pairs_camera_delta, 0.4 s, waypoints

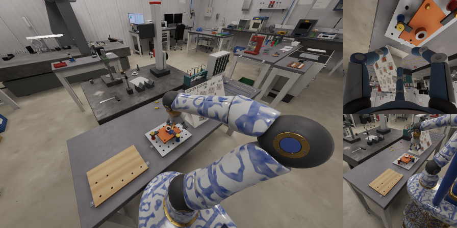R 43 49 660, 16 40 90, -66 -64 40, 59, tips 0 -38 146, 32 19 146, -33 19 147. Base. Camera 685, 0 -73 -68

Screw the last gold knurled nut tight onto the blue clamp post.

position x=-1 y=-7 z=-6 rotation rx=+4.4 ry=-16.0 rz=-16.4 grip=+1 thumb thumb_x=+0 thumb_y=+0 thumb_z=+0 index index_x=+0 index_y=-1 index_z=+1 middle middle_x=+0 middle_y=+0 middle_z=+0 | base forward=+0 left=+0 turn_left=+0.1
